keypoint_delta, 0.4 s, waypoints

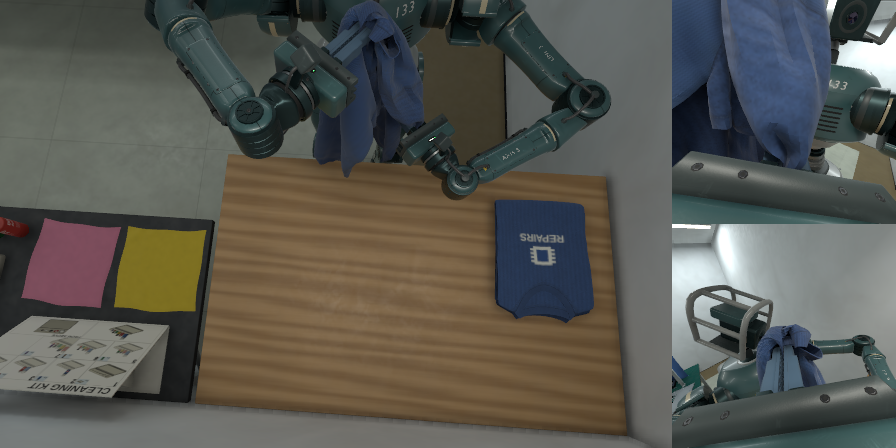R 31 496 387, 67 9 74, 74 -1 -67, 3. L 120 766 426, -58 -5 81, 81 8 59, 6. Base. Camera 2018, -1 98 22, 100 1 0

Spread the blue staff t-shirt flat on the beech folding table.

R485501490525498479515498481 L552464481448494459464490457
